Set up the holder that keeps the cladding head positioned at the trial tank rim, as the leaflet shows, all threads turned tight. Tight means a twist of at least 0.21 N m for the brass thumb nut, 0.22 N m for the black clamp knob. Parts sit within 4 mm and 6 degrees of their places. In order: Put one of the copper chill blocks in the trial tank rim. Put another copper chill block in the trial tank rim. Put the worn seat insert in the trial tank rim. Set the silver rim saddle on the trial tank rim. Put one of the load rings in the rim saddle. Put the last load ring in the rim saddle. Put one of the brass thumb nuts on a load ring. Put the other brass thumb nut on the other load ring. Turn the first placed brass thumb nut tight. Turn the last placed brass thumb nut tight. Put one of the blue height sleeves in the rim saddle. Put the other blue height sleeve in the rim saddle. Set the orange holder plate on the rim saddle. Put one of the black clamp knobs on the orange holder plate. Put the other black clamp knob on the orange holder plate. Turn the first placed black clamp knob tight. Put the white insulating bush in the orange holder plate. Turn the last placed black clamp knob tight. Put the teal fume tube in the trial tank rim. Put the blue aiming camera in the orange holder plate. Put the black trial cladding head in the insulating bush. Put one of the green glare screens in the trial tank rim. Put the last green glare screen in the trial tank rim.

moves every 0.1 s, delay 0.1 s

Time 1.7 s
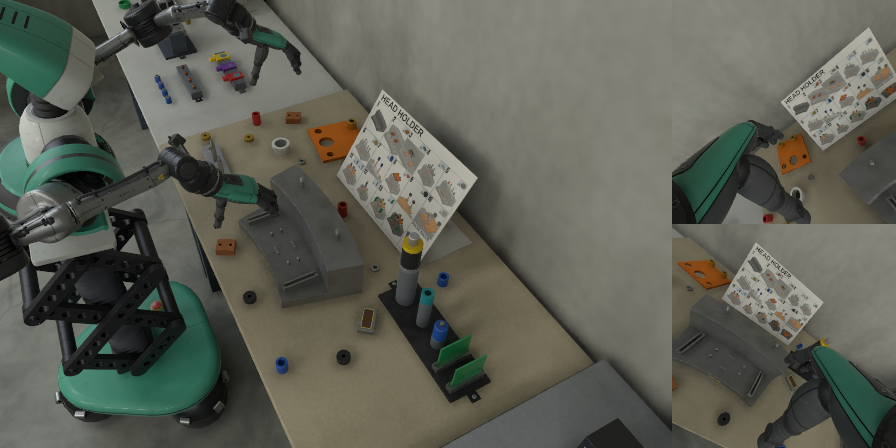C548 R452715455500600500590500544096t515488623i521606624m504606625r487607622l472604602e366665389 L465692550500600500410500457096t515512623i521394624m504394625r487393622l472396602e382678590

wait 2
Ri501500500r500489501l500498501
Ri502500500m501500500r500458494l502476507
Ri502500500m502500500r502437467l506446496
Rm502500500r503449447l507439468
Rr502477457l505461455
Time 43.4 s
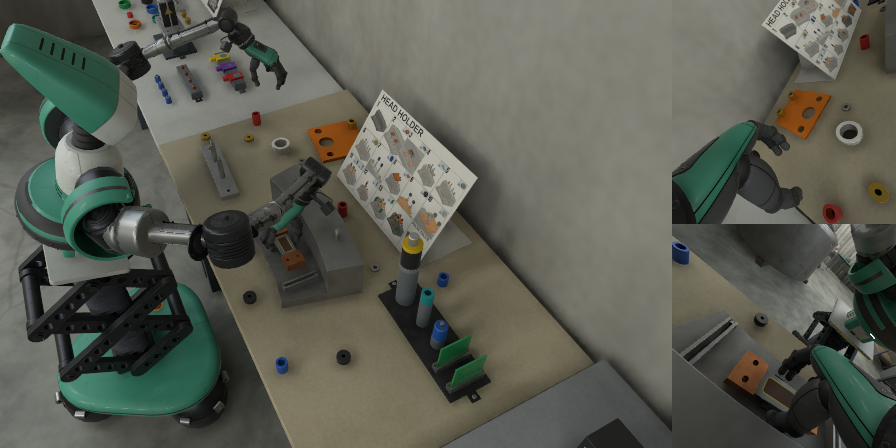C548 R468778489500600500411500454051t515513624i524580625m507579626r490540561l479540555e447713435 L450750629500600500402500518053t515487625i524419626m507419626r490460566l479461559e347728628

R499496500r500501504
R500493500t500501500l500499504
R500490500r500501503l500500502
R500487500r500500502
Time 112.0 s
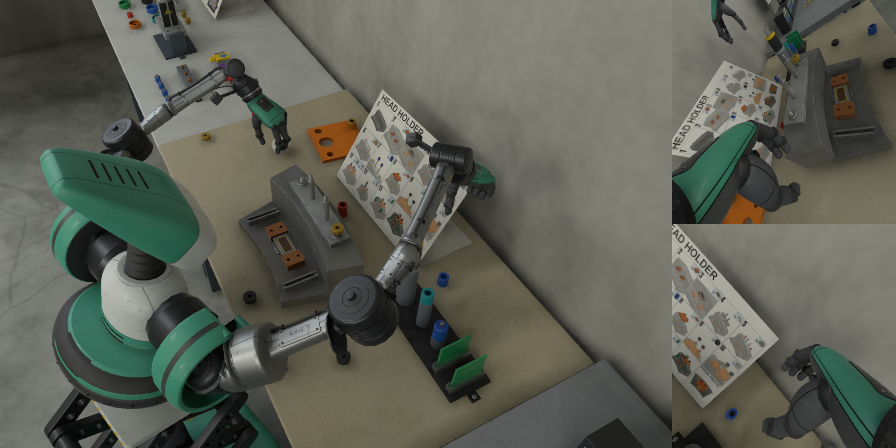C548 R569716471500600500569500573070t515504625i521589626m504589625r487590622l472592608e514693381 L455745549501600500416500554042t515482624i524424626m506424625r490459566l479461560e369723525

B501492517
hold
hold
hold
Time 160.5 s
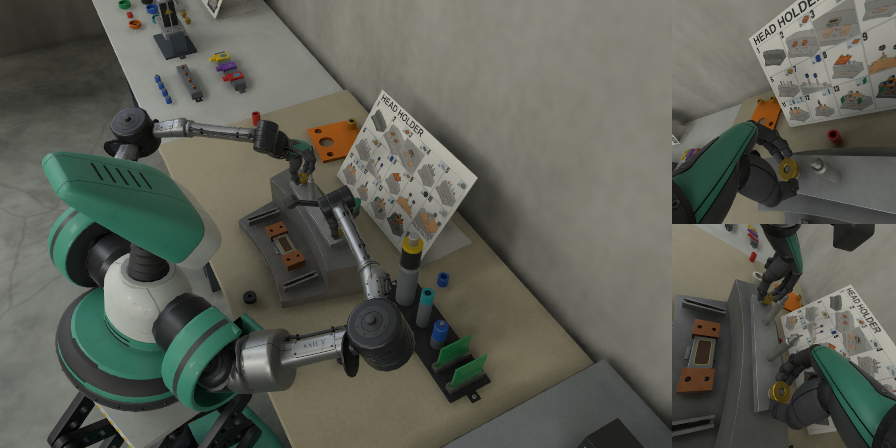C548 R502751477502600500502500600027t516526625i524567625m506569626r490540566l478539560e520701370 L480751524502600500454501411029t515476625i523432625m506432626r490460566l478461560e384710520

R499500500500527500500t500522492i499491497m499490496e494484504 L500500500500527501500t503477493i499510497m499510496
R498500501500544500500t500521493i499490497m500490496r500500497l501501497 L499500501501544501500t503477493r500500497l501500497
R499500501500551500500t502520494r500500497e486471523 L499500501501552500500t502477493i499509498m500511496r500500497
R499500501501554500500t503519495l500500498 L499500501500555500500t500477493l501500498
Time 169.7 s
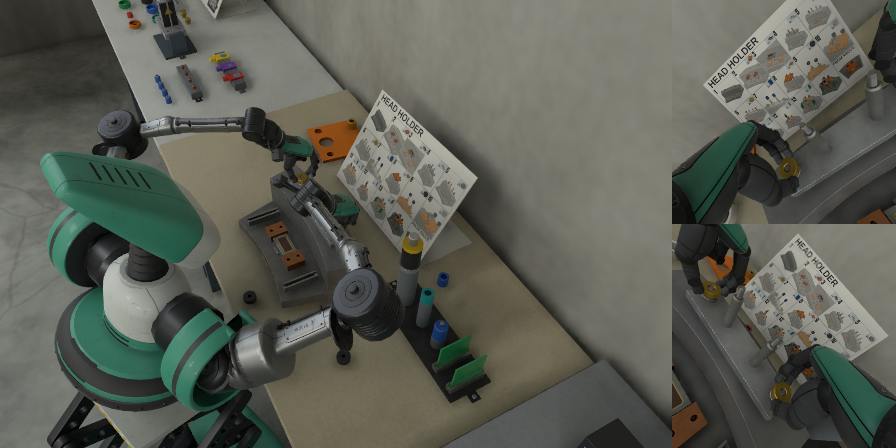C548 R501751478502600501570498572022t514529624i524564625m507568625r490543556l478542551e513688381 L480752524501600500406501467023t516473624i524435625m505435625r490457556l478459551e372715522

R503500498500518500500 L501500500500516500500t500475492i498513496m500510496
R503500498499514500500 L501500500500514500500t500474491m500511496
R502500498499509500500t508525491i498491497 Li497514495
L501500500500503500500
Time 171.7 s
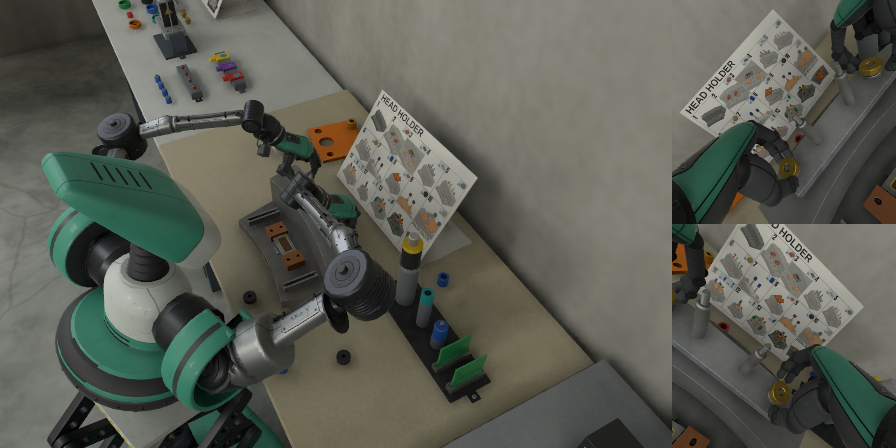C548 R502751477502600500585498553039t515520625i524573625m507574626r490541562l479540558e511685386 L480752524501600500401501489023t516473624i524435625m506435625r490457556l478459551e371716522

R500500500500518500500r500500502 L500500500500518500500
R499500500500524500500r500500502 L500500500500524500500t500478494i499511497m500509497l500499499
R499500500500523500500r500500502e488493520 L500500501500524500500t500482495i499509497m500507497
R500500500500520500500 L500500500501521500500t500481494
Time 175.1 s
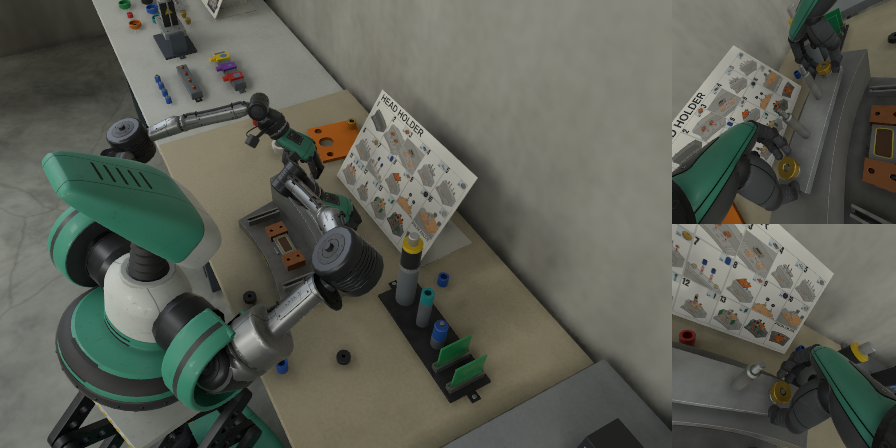C548 R502752478502600500595498530039t515520625i524573625m507574626r490540566l479539559e509684390 L480753524501600500401501514038t515480624i524427625m506427625r490460565l479462558e372718522

R501499498500445500500 L500498498500446500500l500499501
R501499499500445500500e521525458 L501499499500446500500e511482497
R501499500500449500500 L501500500500450500500
R501499500501466500500 L501499500500465499500
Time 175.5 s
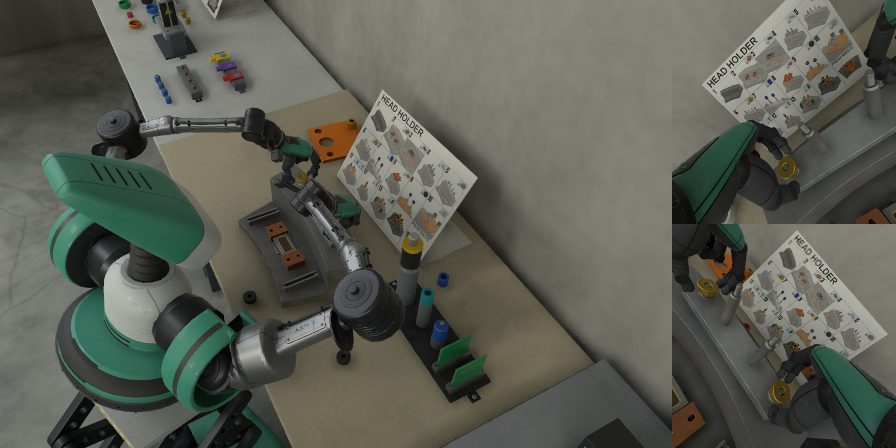C548 R502752477502600499550499587039t515520625i524573625m507574626r490540566l479539559e516692374 L480752523501600500417501444038t515480624i524427625m506427625r490459566l479461560e375711521

R501500499501483501500t500502500i500499500m500498499 L500500500500482500500t500497500i500503500m500503500
Rt500501500 Lt500492500i500509500m500508500
R499500500500498500500t500501500 Lt500489500i500511500m500511500
Lt500495499i499502499m500502499r500500499
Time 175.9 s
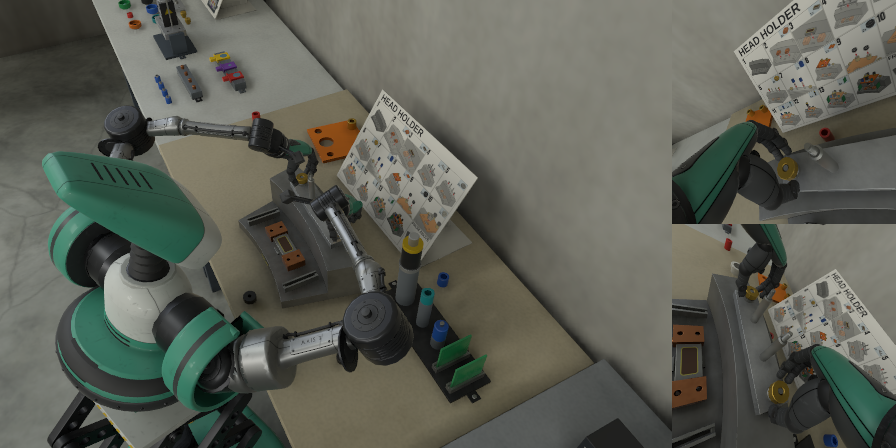C548 R502752477502600500528499596036t515521625i524572625m507572625r490540566l479539559e518695372 L480752523501600500433501426028t515475624i524433625m506432625r490459566l479461560e378710521

R500500500500500500500 Lt501485496i498505498m500506497r500500497l500500498
Lt503472489i498511495m500512494
Lt504467487i498515495m500515494r500500497l501500497
Lt504469487i498515495r500500497
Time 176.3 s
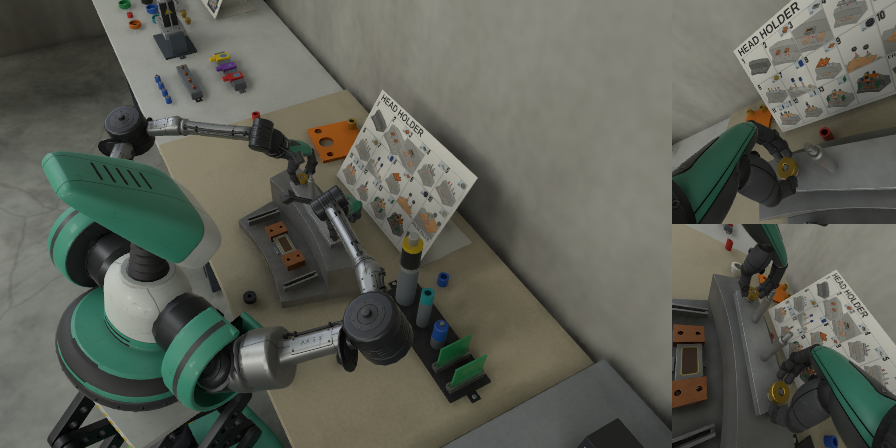C548 R502752477502600500528499596036t515521625i524572625m507572625r490540566l479539559e518696372 L480752523501600500433500426024t515472623i524434624m506432624r490459563l479461558e378710521

Lt504468487i498516495m499517493r500500497l501499498
Lr500500497l500500498
Lr500500497l500500498
hold
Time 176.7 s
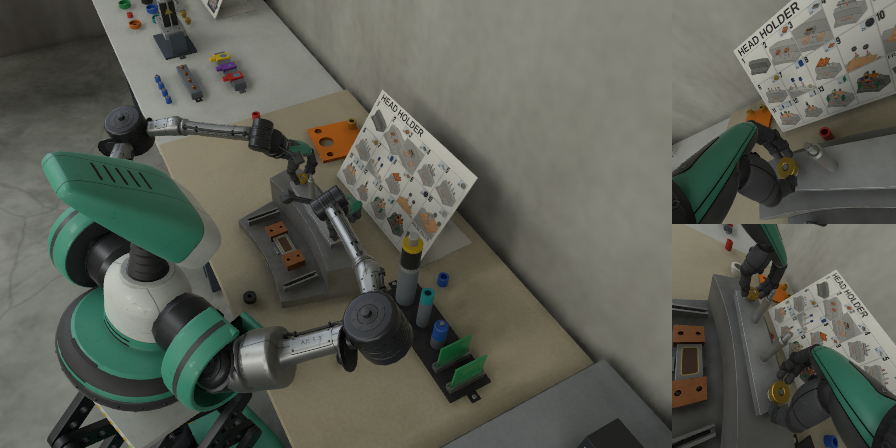C548 R502752477502600500528499596036t515521625i524572625m507572625r490540566l479539559e518695372 L480752523501600500433501426023t515472624i524435624m506433624r490460560l479460555e378710521

Lm500516494r500499497l500499498
Lt504469488i497514496l500499498
hold
Ri500501500m500501500 Lt504471489m499515494r499499499l500499498
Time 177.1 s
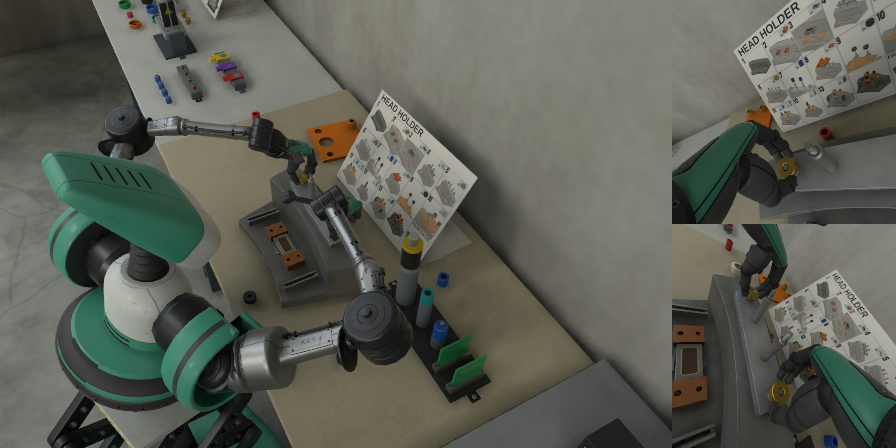C548 R502752477502600500528499596036t515521625i524572625m507572625r490540566l479539559e518695372 L480752523501600500433501426023t515472624i524435625m506433625r490459557l479460552e378710521

R500500500500509500500t500499500 L500499500501509500500i498514496
R500500500500524500500e492484511 L500499500501524500500t504472490i498513496m499514495r499499499l500499499
R498499500500533500500 L500499500500532500500t503473490r500499499
R498498500501533500500 L499499500500533499500t501473490i498512496m501512495e484506501
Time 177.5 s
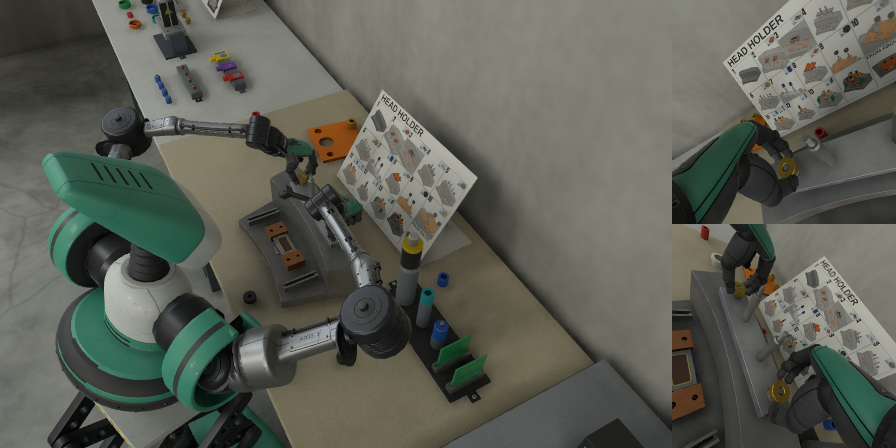C548 R502752477501600500552499585038t515520625i524573625m507573625r490540566l479539559e516691375 L480752524501600500416501446022t519472624i524435625m505435625r490458556l478458551e374712521

R500499500500528500500 L500499500500529499500t498474490
R500500499500524499500 L500499499500525500500t496475491m501510496
R500501499500521499500 L501500499500521500500t495475491
R500500500500518500500 L501499499500518500500t494475491
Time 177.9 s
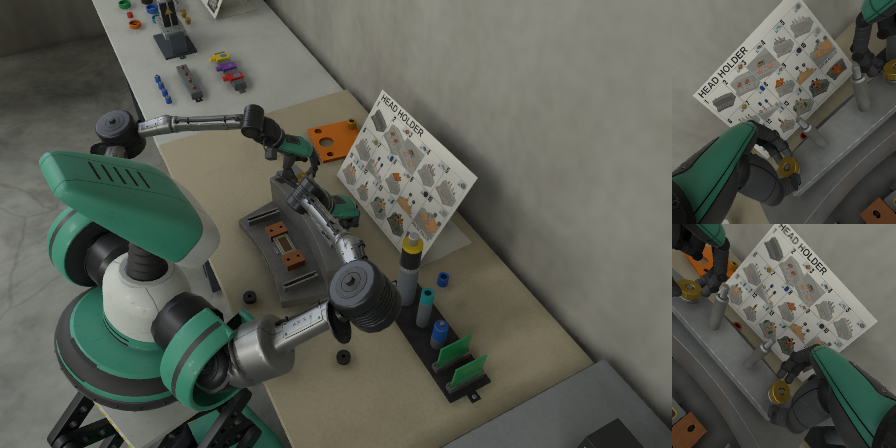C548 R502752477502600501579498562038t515520625i524573625m507573625r490540566l479539559e512686383 L480752524501600500402501478022t521472624i523434625m505435625r490457556l478458551e371715522

R499499500500512500500 L500499499500513500500
hold
Lt493474490
R500500500500500500500
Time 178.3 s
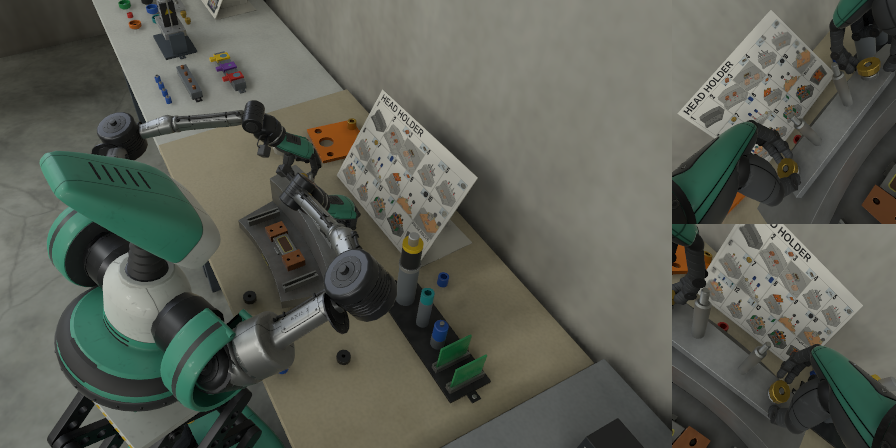C548 R502752477502600501585498553038t515520625i524573625m507573625r490540566l479539559e511685386 L480752523501600500401501489022t520472624i524436625m505434625r490457556l478458551e371716522

Lt492475490i499510497m501511495
hold
R500500500500501500500 L500499501501502500500
R500500500500506500500 L500499501501506500500t491474490m500512495
R500500500500511500500 L500499502500511500500
R500500501500513500500e492494511 L500500502500512500500
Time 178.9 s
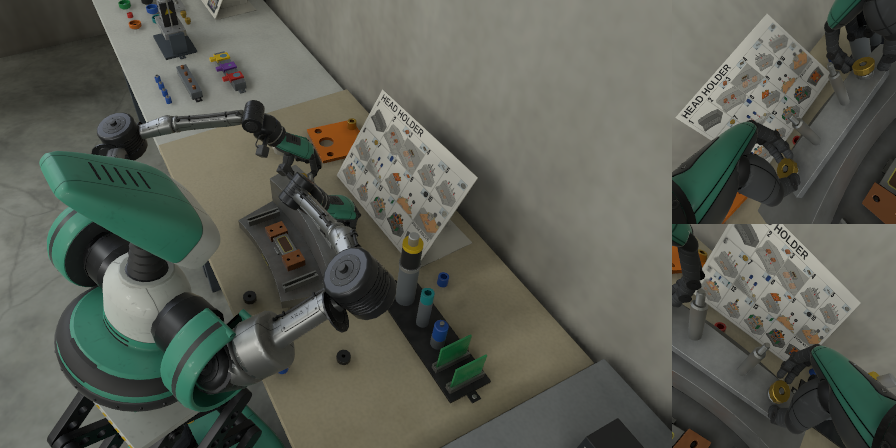C548 R502752477502600501589498546038t515520625i524573625m507573625r490540566l479539559e510685388 L480752523501600500400501497021t519471624i524437625m506434625r490457556l478458551e371717522

R500500501500511500500 L500500502500511500500
L500500503500507500500t489475490i498508497
L501499503
hold
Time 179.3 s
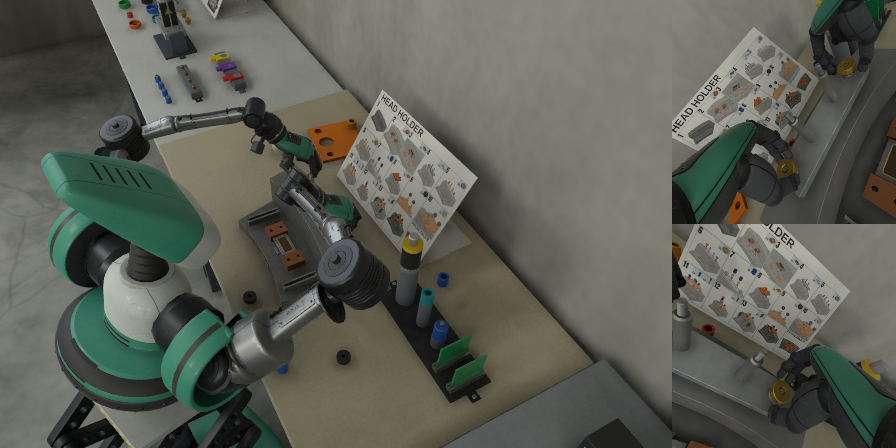C548 R502752477502600501593498537038t515520625i524573625m507573625r490540566l479539559e508683390 L480752523501600499400501507021t520472624i524437624m506434625r490457556l478458551e372718522

R500500500499500500500
Lt488474489
Lt491474490i499508498
R500499501t500498500i500502500m500502500 Lt494488497i500504499m500506498
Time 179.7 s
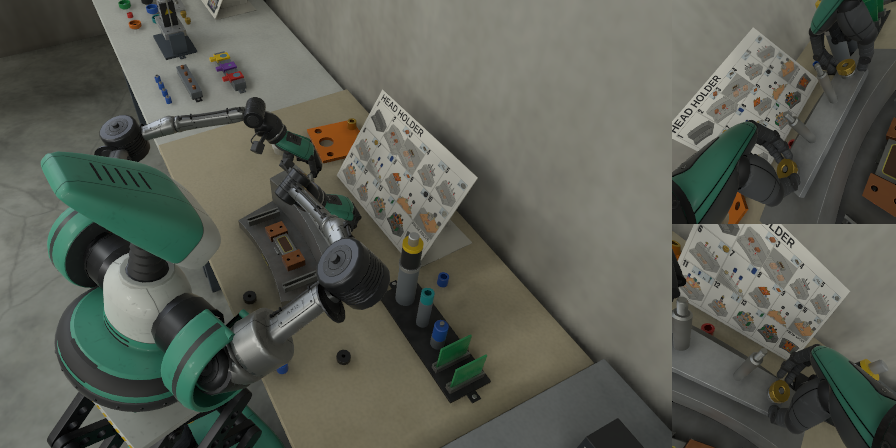C548 R502752477502600500593498537038t515520625i524573625m507573625r490540566l479539559e508683390 L480752523501600499400501507021t519472624i523437624m506434625r490457556l478458551e372718522

R500498501 L500497503t500501500i499500500m500500501
R500497500 L500496502i500499500m500499500
R500497500 L500496502t499501500i500498500m500498500
R500497500 Lt498501499i500498499m500497499
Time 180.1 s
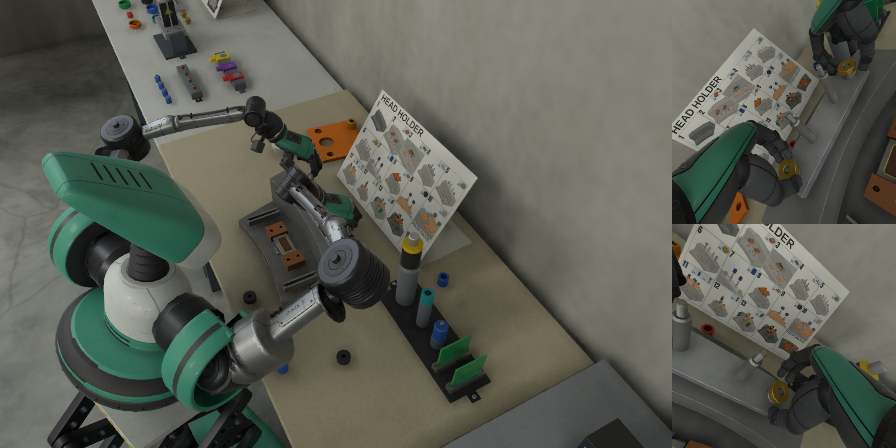C548 R502751477502600500593498537041t515518625i524575625m507575625r490540566l479539559e508683390 L480751523502600500400502507026t521475624i524435625m506433625r490457556l478458551e372718522

Lt498502500i500497500m500496500
Lt496507500i500492501m500493500r500502503l500501501
L500500500t495508500i500492501r500502506l501502505
Lt496505500r500501505l500501504
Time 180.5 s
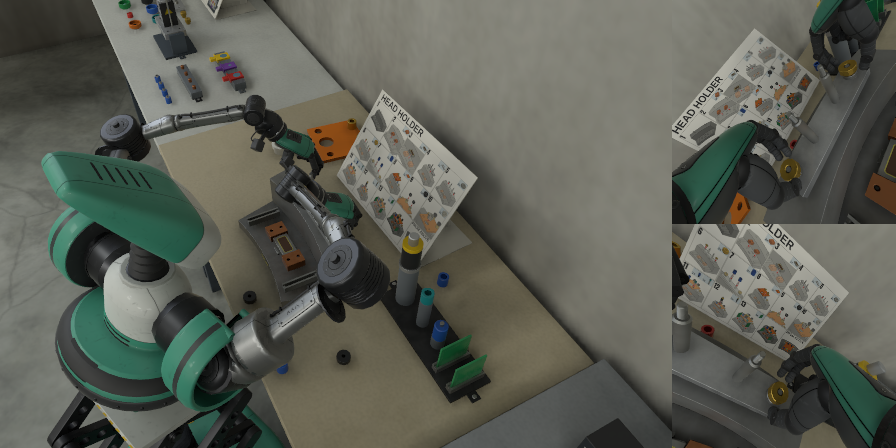C548 R502750477502600500593498537041t515518625i524575625m507575625r490540566l479539559e508683390 L480751524501600500400501507039t517481624i524428625m506426625r490459559l478460552e373718522

L500499500500497500500t498499500i500499500m500501500r500500503l500501503e498494499
L500501500500484500500r500500502l501502503
L499502499500471500500r500500502l501502503
L499503498500464500500r500500502
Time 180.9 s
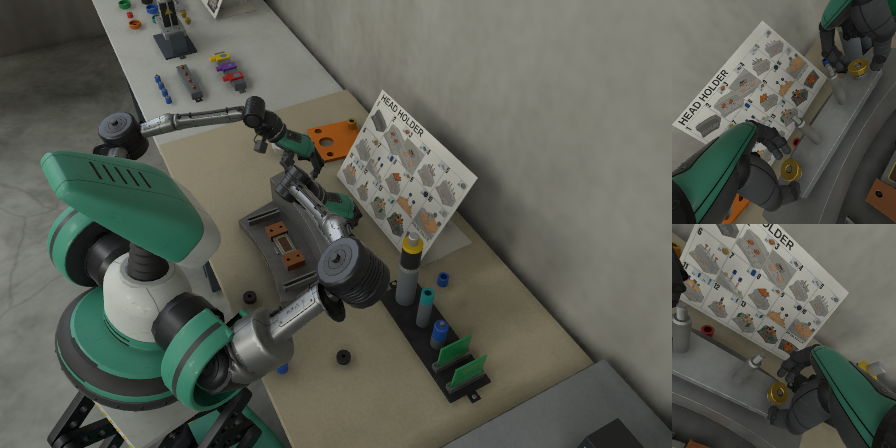C548 R502750477502600500593498537041t515518625i524575625m507575625r490540566l479539559e508683390 L480752524501600500401501487038t515480624i524427625m506427625r490459563l479462557e371715522

L500501499500466500500t500497500i500503500m500502500r500500503l500499503
L501501499500478500500t500492500i500508500m500508500l500499502
Lt500489500i500511500m500511500
Lt500495500i500502500m500502500
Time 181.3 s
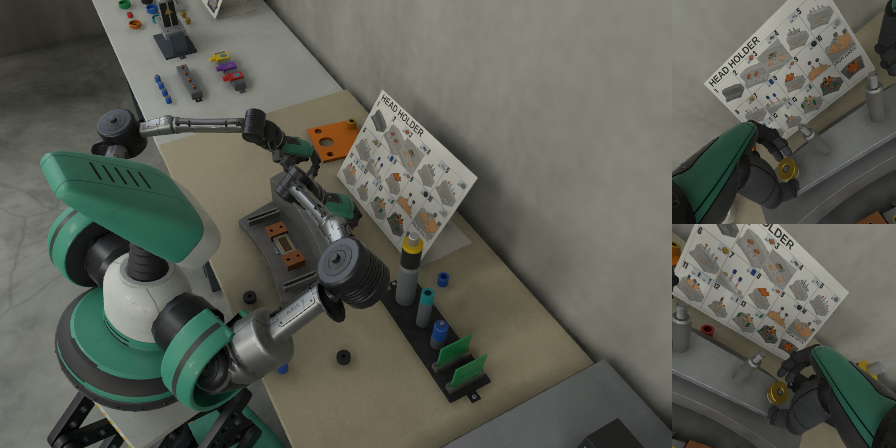C548 R502750477502600500593498537041t515518625i524575625m507575625r490540566l479539559e508683390 L480752523501600500410501457027t515475624i524434625m506433625r490459565l479461560e372713521

L500499500500500500500t501484495i499505498m500505497r500500498l500500498
Lt503471489i498510496m500511494r500500497l501500497
Lt503467486i498514495m500515493
Lt503466486i498516495m500516494r500500497l501499497
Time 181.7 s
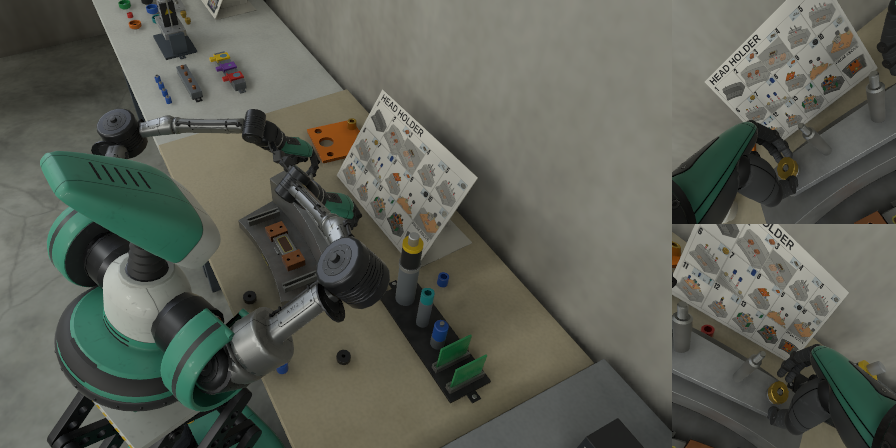C548 R502750477502600500593498537041t515518625i524575625m507575625r490540566l479539559e508683390 L480752523501600500410501456023t515472624i524435625m506433624r490459563l479461557e372713521

Lm499517494r500500497
Ll500500498
L501499500500503500500r500500497l500500498
L500499501500513500500t504468487i498514495m500515494l500500498
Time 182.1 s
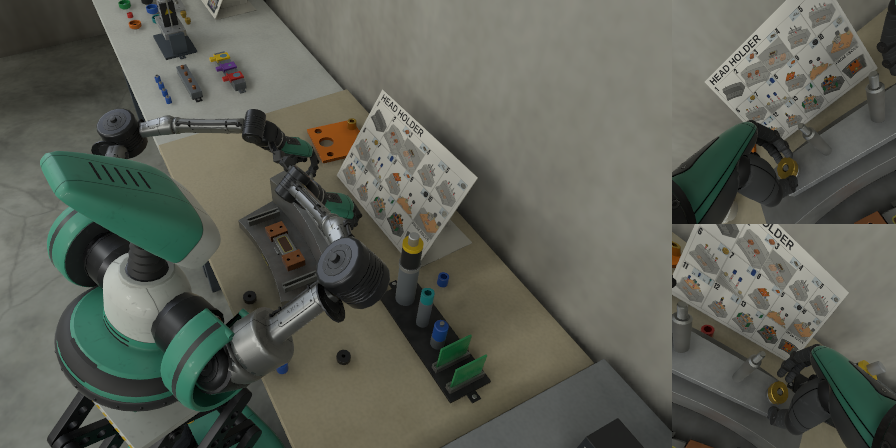C548 R502750477502600500593498537041t515518625i524575625m507575625r490540566l479539559e508683390 L480752523501600500409501458023t515472624i524436625m505434625r490459560l479460554e372713521

L500499501500524500500t503470488i498513496m501514494r500499497l500499498
L500499501500527500500t502471489i498512496m501513495l500499498e497505501
L501499500500525499500t499472490m501511495
L501499499500522499500t495473490r499499499l500499499
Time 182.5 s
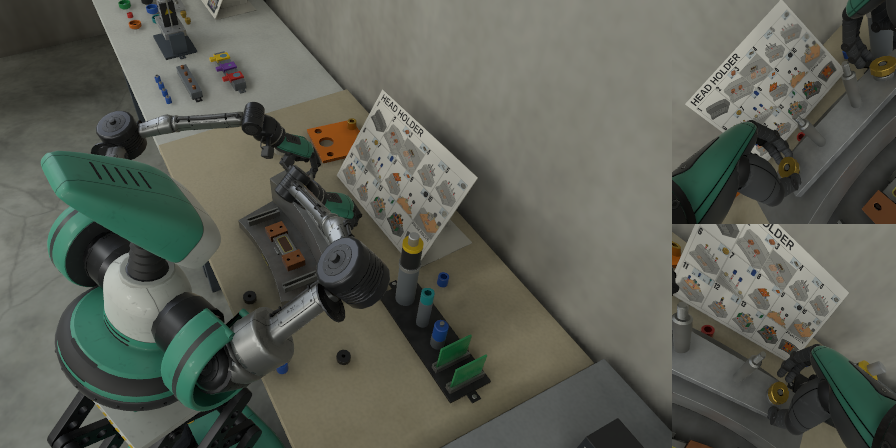C548 R502751477502600500593498537041t515518625i524575625m507575625r490540566l479539559e508683390 L480752524501600500401501489022t522472624i524435625m506435624r490459557l478459552e371715522

L501499499500519500500t493474491m500510496l500499499
L500499500500516500500i498511497r500499499
L500499501500513500500t492475491i499509497r500499499
hold
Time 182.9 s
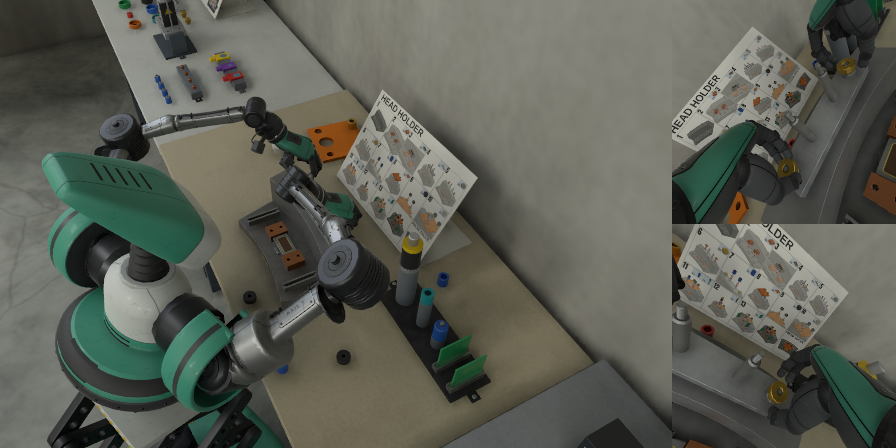C548 R502750477502600500593498537041t515518625i524575625m507575625r490540566l479539559e508683390 L480752523501600500401501512021t522471624i523437625m505435624r490458556l478458551e373718522

L500499501500503500500t490476491
hold
Lt488477491
Lt491478492i499508498m501510496
Lt494489497i499504499m501505498
L500497502t501500500i500499500m500501500
L500496502t500501500m500499500
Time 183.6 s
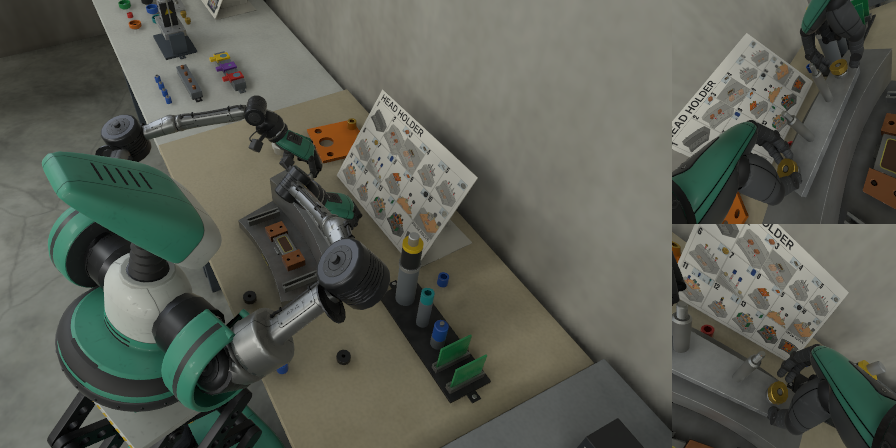C548 R502750477502600500593498537041t515518625i524575625m507575625r490540566l479539559e508683390 L480752523501600499401501514021t523472624i524436625m505435625r490457556l478458551e373718522

L500495501t499501500i500499500m500498500
Lt498501500i500498500m500498500
Lt498502500i500497500m500497500
Lt495509500i500491500m500492500r500502503l500501501
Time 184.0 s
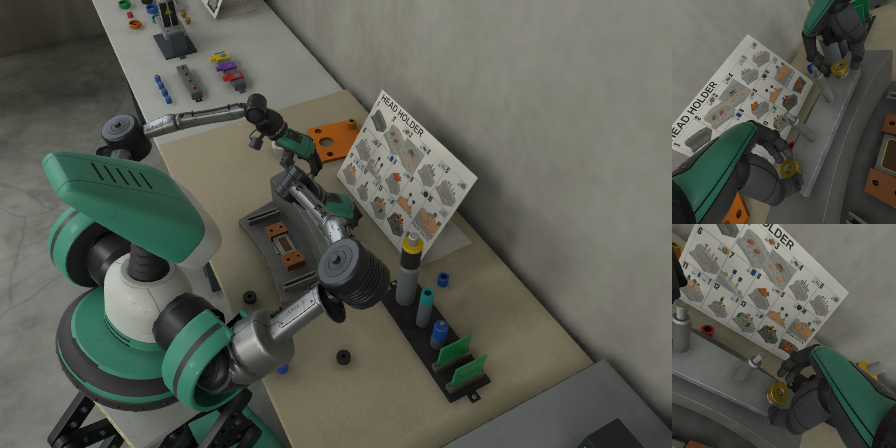C548 R502750477502600500593498537041t515518625i524575625m507575625r490540566l479539559e508683390 L480751523501600500401501514026t523474624i524434625m505432625r490457556l478458551e373717522

Lt493510500r500502506l501502505
Lt494506500m501495500r500501505l500501504
Lt497501500i500498501r500500503l500501503
R500496500 Lr500500502l501502503
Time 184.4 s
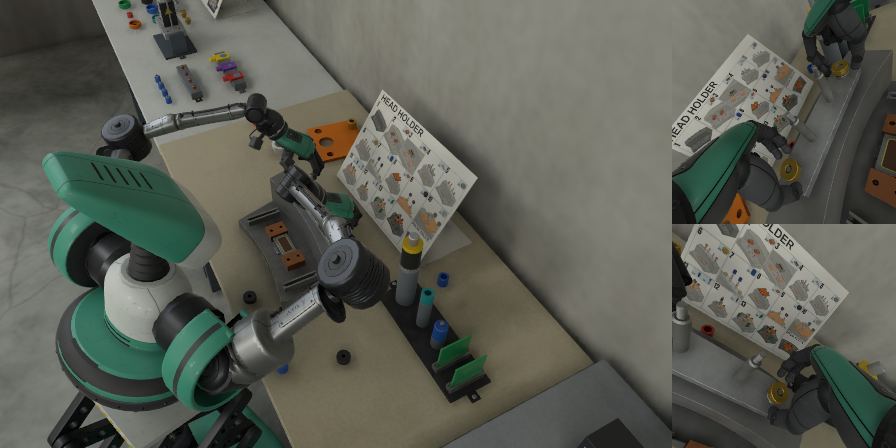C548 R502750477502600500593498537041t515518625i524575625m507575625r490540566l479539559e508683390 L480751524501600500401501514043t516483624i524426625m506425625r490459561l478460555e373717522

R500492500 L500499500t499499500r500500502
R500487500 L500496500r500500502l501501502
R501484500500499500500 L500492500r500500502l500500501
R508482503500496500500 L500488499r500500502l500499501
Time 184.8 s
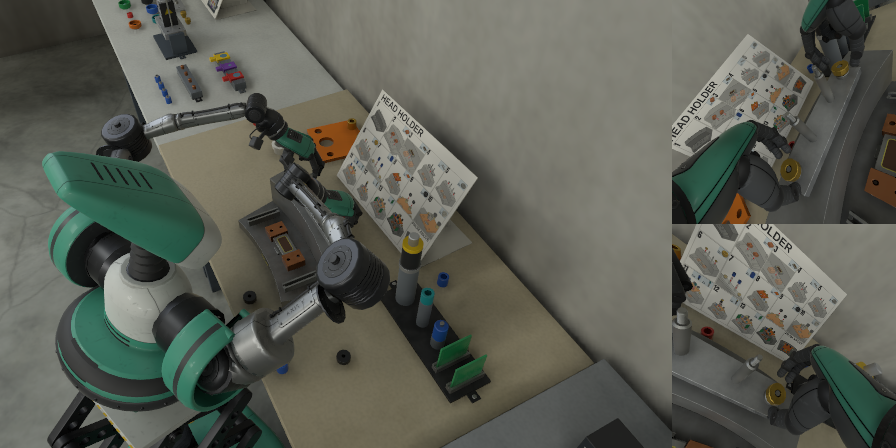C548 R502747477502600500593498537041t515518625i524575625m507575625r490540566l479539559e508682389 L480750524501600500401501514042t515482624i524425626m506425625r490459563l479462558e374717522

R517483508500492500500 L500484499r500500502
R529489514501486500500e508507490 L500477498l500499501e502489498
R539496518501480500500e512513490 L500471495500501500500e503486498
R549502522501476500500e515520492 L499465488501506500500
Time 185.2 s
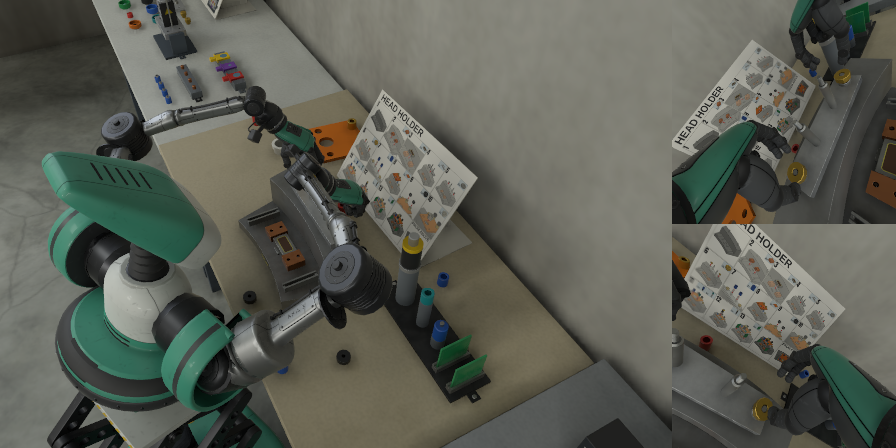C548 R510741481502600500587498550042t515518625i524575625m507575625r490540566l479539559e511685386 L480743523501600500401501514042t515482624i524425626m506425625r490459566l479461559e375713521

R557505523500473500500e516525495 L499464476500512500500
R563507517501471500500e517529494 L498471459500520500500
R567507507501470500500e517531491 L497482445500526500500
R566507490501469500500e517533485 L497496436500530501500
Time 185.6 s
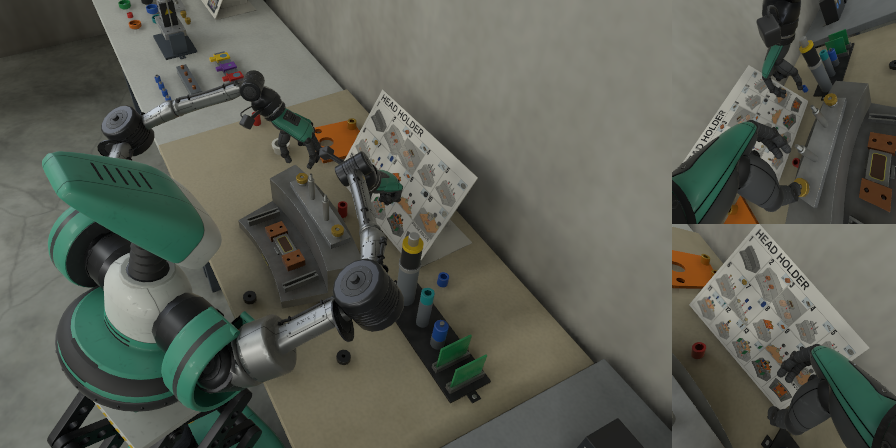C548 R533743489501600500562500579042t515518625i524575625m507575625r490540566l479539559e517696384 L479730511501600500406501534042t515482624i524425626m506425625r490459566l478461559e378710521

R562507475501469500500e515532480 L497506433500531501500
R557510462501470500500e513531477 L497516433499531501500
R550514457501470500500e509527480 L496520434499531500500
R541527459501470500500 L496524435499531500500
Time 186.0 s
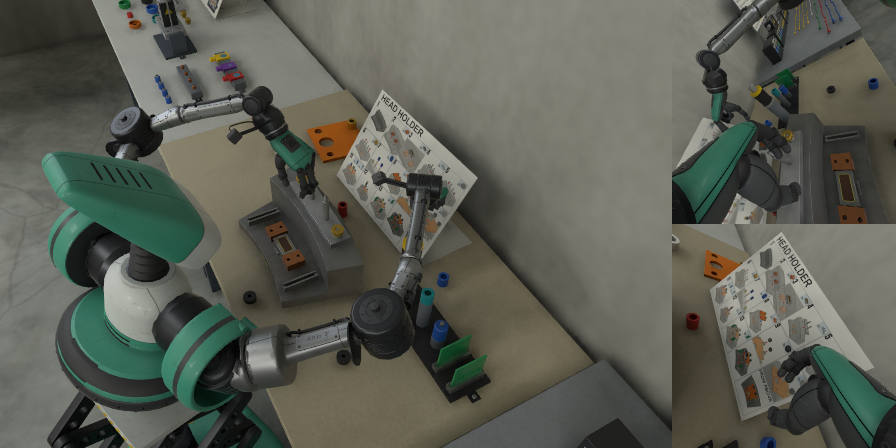C548 R556746478500600500524500597042t515518625i524575625m507575625r490540566l479539559e522708376 L477733485501600500428500570042t515482624i524425626m506425625r490459566l478461559e385712520

R533537466501471500500 L496524436500531500500
R522546476500475500500 L497525436500531501500
R513544486500480499500 L497525436499531501500e538510489
R506539493499488499500 L497525436499530500500
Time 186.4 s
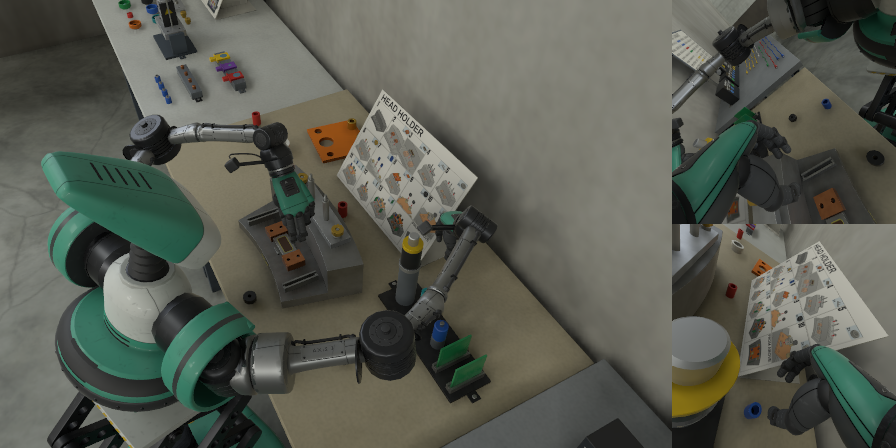C548 R568762466499600501487499599042t515518625i524575625m507575625r490540566l479539559e524719377 L475743459500600500464500593042t515482624i524425626m506425625r490459566l478461559e398717517

R503531496 L496524436499530500500
R501522499 L496524436500530500500
R500515499 L496525436500531500500e546511470
R500508500 L496526438500530500500e545510465
